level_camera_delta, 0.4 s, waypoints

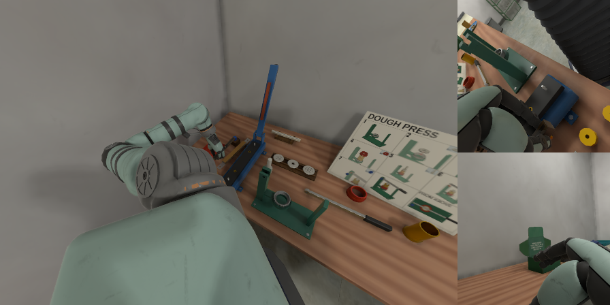R 502 450 -256, 38 47 80, 89 -43 -17, 81, tips 13 -10 103, 18 89 104, 3 90 105. L -91 514 447, -12 98 13, -77 -18 62, 8, tips 14 -30 104, 16 -50 105, 4 -50 106. Base. Head 68 46. Camera 644, -5 74 67, 100 7 0

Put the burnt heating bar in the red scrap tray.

R500500500500500500500 L396539544514487514492t501473487i501522490m500512494 B500500500 E500500
